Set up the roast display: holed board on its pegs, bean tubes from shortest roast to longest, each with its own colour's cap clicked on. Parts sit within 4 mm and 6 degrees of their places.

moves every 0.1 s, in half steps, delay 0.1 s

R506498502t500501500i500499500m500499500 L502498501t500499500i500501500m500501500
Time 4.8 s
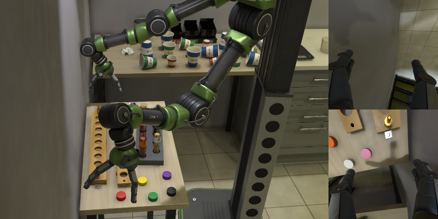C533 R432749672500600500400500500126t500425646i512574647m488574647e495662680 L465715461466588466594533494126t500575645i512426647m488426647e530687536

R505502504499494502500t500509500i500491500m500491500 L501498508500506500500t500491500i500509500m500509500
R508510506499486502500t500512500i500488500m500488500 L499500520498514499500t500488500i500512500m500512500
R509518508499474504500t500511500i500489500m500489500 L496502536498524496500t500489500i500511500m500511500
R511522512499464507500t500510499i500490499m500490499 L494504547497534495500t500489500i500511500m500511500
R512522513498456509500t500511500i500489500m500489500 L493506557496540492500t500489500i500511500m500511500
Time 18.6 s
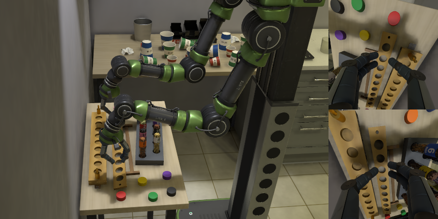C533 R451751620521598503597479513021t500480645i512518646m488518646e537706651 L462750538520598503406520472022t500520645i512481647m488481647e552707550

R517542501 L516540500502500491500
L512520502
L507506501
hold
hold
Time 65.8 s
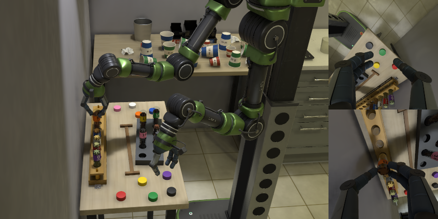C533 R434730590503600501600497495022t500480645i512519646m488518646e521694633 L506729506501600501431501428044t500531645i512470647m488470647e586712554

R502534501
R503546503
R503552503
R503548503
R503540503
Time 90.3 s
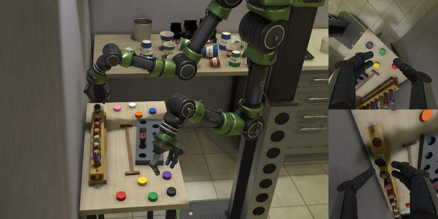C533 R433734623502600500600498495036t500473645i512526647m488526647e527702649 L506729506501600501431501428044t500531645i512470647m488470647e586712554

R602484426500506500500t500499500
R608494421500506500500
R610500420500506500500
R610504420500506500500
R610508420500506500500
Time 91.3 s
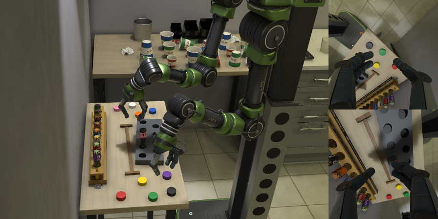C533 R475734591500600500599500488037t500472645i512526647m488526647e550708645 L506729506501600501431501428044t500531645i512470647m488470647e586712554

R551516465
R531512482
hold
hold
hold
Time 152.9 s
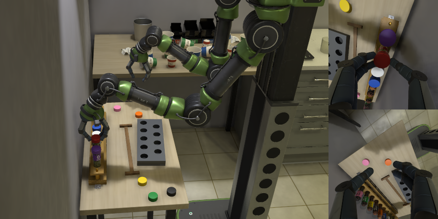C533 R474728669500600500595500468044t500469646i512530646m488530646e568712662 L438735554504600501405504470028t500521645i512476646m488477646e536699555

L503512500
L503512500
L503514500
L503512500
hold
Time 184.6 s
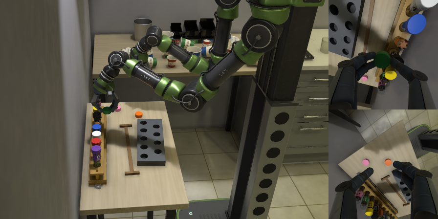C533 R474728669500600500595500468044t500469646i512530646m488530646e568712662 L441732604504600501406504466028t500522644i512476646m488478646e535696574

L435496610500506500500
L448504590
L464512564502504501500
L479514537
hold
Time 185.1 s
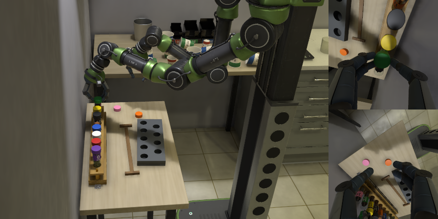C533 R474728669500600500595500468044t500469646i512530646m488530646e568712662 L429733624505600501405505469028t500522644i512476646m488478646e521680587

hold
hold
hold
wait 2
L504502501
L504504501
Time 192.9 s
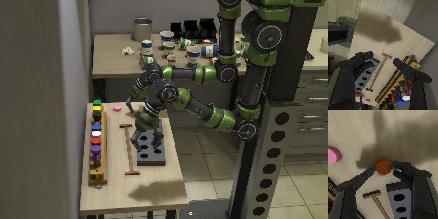C533 R475769654501600500600499492039t500472646i512528646m488527646e578711664 L490728534500600500411500454044t500531645i512470647m488470646e581712553

Rt500505500i500496500m500496500
Rt500505500i500496500m500496500
Rt500500499i500501500m500499500
Rt500507498i500495499m500495499
R501498498t500515495i500490497m500490497
R501484498t500520492i500485495m500486495
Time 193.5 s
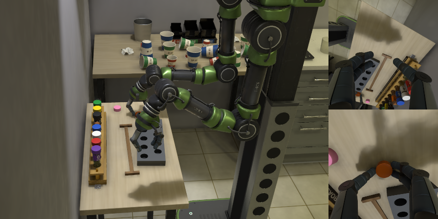C533 R475772654500600500600500492031t500477645i512525646m488524646e578711664 L490728534500600500411500454044t500531645i512470647m488470646e581712553

R500464497
R497434495t500518493i500484495m500485495
R492406485m500484495
R480390468500498500500
R469384450
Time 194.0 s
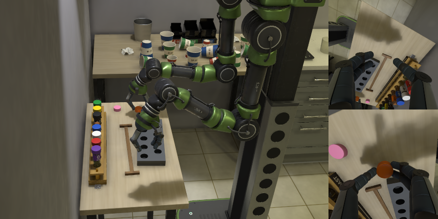C533 R474761652500600500600500492028t500479644i512524646m488524646e577711664 L490728534500600500411500454044t500531645i512470647m488470646e581712553

R456394431500498497500
R446404415
R438422403500498497500
R434436395
R430448388498498499500
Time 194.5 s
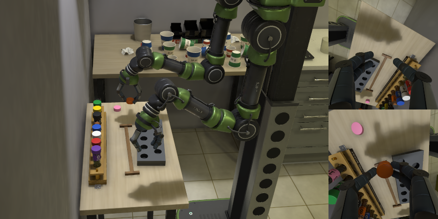C533 R464741637501600500600499493028t500479644i512524646m488524646e561712661 L489728534500600500411500454044t500531645i512470647m488470646e581712553

R429458385498498499500
R428464384498498499500
R426470383498498499500
R426474383498498499500
R426480383498498499500
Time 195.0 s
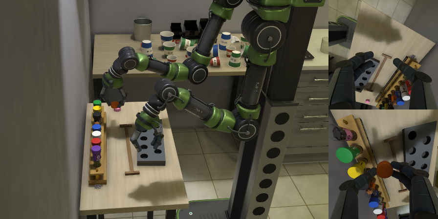C533 R448733613503600500600497495028t500479644i512524646m488524646e540707649 L490728534500600500411500454044t500531645i512470647m488470646e581712553

R430488388
R435496398500498500500
R452508423t500516494
R469516450
R485514474
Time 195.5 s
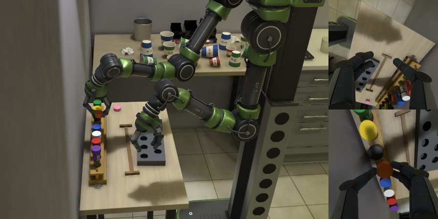C533 R435732592504600501600496496028t500479644i512524646m488524646e523696636 L489728534500600500411500454044t500531645i512470647m488470646e581712553

hold
hold
hold
hold
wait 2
R502498504
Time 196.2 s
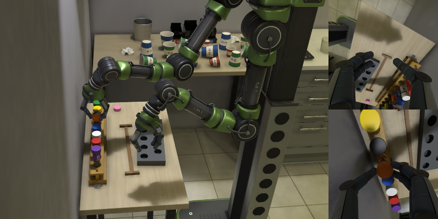C533 R434734590504600500600496496028t500479644i512524646m488524646e521694634 L490728534500600500411500454044t500531645i512470647m488470646e581712553

hold
hold
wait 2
R502500501
R500502503
R500506503
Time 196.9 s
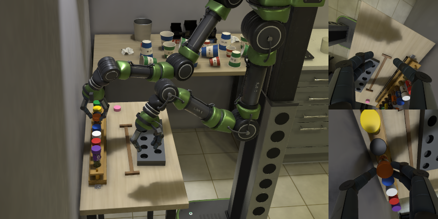C533 R434734590504600500600496496028t500479644i512524646m488524646e521694634 L490728534500600500411500454044t500531645i512470647m488470646e581712553

R500510503
R503512503
R503512503
R503512503
R502512501
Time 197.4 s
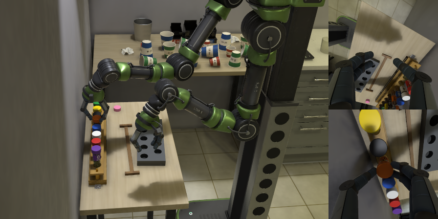C533 R433736590504600500600496496028t500479644i512524646m488524646e522695634 L490728534500600500411500454044t500531645i512470647m488470646e581712553

R502514501
Rt500515495m500483494
hold
hold
hold
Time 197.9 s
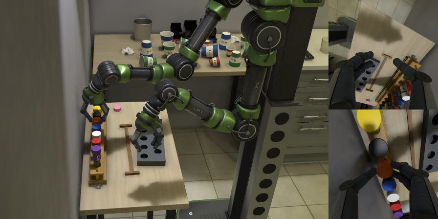C533 R433739590504600500600496496028t500478645i512524646m488523646e522695634 L490728534500600500411500454044t500531645i512470647m488470646e581712553

R503504503t500521492i500481493m500481493
R503510503t500533483i500471488m500471488
R503518503t500538479i500467485m500467485
R502522501t500538478
R503528503t500537479
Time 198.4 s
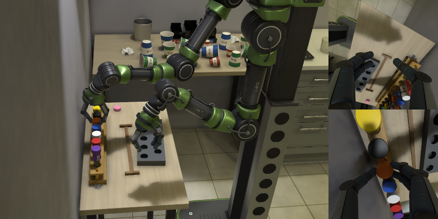C533 R433740590503600500600497496026t500479644i512523645m488523645e522695634 L490728534500600500411500454044t500531645i512470647m488470646e581712553

R503534503
R503534503t500537477i500468486m500468486
R503534503
hold
hold
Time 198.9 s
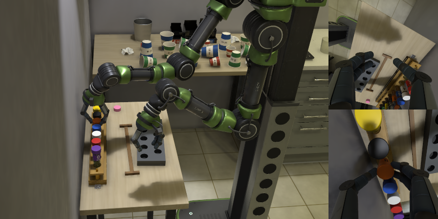C533 R433741590503600500600497496026t500481642i512524645m488524645e522694634 L490728534500600500411500454044t500531645i512470647m488470646e581712553

hold
hold
R505512504t500519492i500482495m500482495
R503498503500500500500t500499500i500499500m500499500
R502496501t500499500i500501500m500501500
R502494501t500498500i500502500m500502500
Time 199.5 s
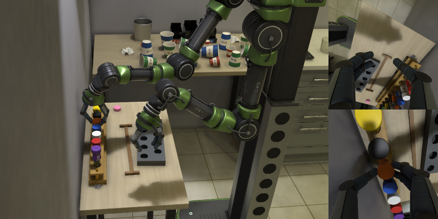C533 R433741590504600500600496496028t500481642i512525646m488525646e521695634 L490728534500600500411500454044t500531645i512470647m488470646e581712553

R504484501t500498500i500503500m500503500
R506468505t500498500
R509450518
R510442540499502502500
R515450573500504500500t500496501
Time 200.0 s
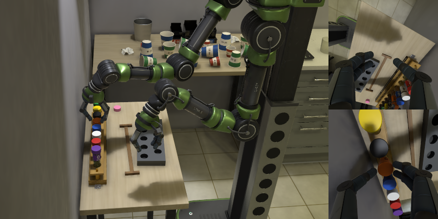C533 R433736591503600500600497496035t500478642i512529646m488529646e522695634 L490728534500600500411500454044t500531645i512470647m488470646e581712553

R520464601500506500500t500494502
R524480620500506500500t500493503i500500501m500500501
R526494630500506500500t500495502
R530504632502508501500t500497501
R530510632502508501500
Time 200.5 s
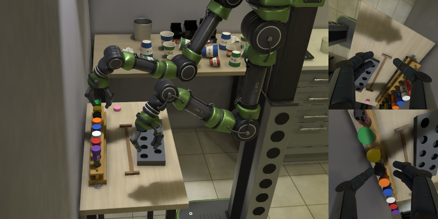C533 R437730610503600499600497493042t500471645i512530647m488530647e527701644 L490728534500600500411501454044t500531645i512470647m488470646e581712553

R528516631502508501500t500499500
R526522630502508501500i500501500
R526530630502510501500
R526538627502510501500
R526550621502508501500
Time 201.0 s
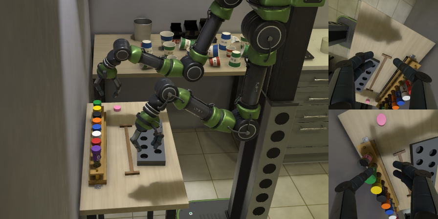C533 R442733637502600499599498487043t500469645i512530647m488530647e537706655 L490728534500600500411500454044t500531645i512470647m488470646e581712553

R525562616502508501500
R523578603500508503500
R520590588500508503500
R515600565
R511600546502504501500
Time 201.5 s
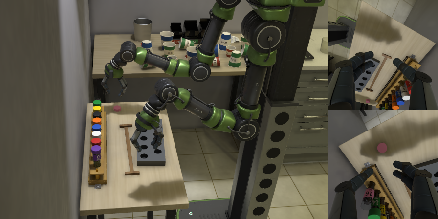C533 R446747660501600499598499481044t500469645i512530647m488530647e547710661 L490728534500600500411500454044t500531645i512470647m488470646e581712553

R508584525500504500500
R505562512
R503534505
R503516503
hold
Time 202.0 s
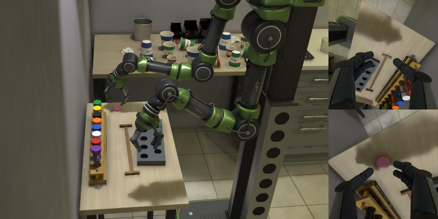C533 R447763666501600499598499478044t500469645i512530647m488529647e551710662 L490728534500600500411500454044t500531645i512470647m488470646e581712553

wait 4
R501498498
hold
hold
R498506499502500501500
R497516500
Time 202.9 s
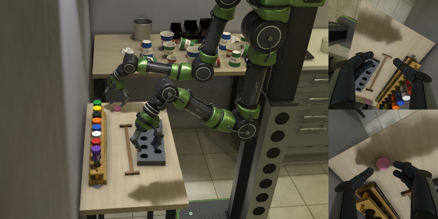C533 R447764666501600499598499478044t500469645i512530647m488529647e551710662 L490728534500600500411500454044t500531645i512470647m488470646e581712553

R497528500
R499536502502500501500t500504500i500495500m500495500
R502536501
R503530500t500504500i500495500m500495500
R503518500t500504500i500495500m500495500
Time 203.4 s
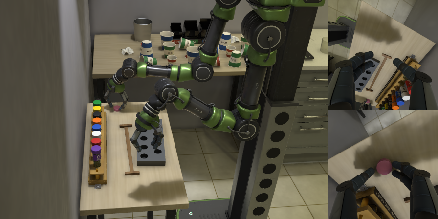C533 R447770666500600500598500478037t500472645i512527647m488526647e550710662 L490728534500600500411500454044t500531645i512470647m488470646e581712553

Rt500504500i500495500m500495500
Rt500504500i500495500m500495500
Rt500499500i500500499m500494500
Rt500504499i500496499m500497499
R503498500t500512496i500491497m500492497
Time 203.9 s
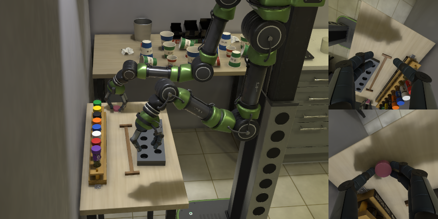C533 R447771666500600501598500478031t500474646i512524647m488521647e550710662 L490728534500600500411500454044t500531645i512470647m488470646e581712553

R503484500t500518493i500487496m500489495
R501464498t500514496i500490497m500491497
R497434495500496500500i500489497m500490497
R492408488498494499500i500488497
R484390473500490497500t500513496
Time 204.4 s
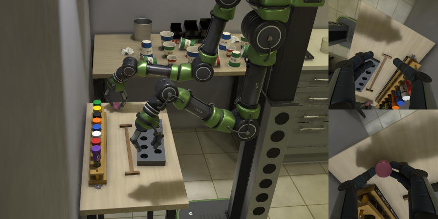C533 R446765666500600500598500479028t500476645i512523646m488521646e551710662 L490728534500600500411500454044t500531645i512470647m488470646e581712553

R475382458500488497500
R463386442500486497500
R453394429500486497500t500514495i500487496m500489496
R443406415498486496500m500488496
R441418408498486496500t500515495
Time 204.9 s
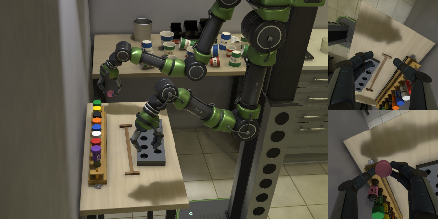C533 R439742655501600500599499488028t500477644i512523647m488521646e541708660 L490728534500600500411500454044t500531645i512470647m488470646e581712553

R441436411500488497500i500486496
R448454419500490497500t500515495
R462480439t500516495m500487496
R477502459498496499500
R490510481i500485495
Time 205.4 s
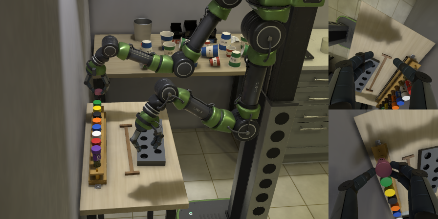C533 R428732639504600500600496495028t500477644i512523647m488521646e526702654 L489728534500600500411500454044t500531645i512470647m488470646e581712553

Rt500517494m500486495
Ri500484495
hold
hold
R503500500
R503502500
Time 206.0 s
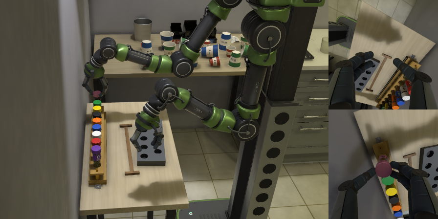C533 R427734637504600500600496496028t500477644i512523647m488520646e524701653 L490728534500600500411500454044t500531645i512470647m488470646e581712553

R503506500
R503510500
R503512500
R503512500
R503512500
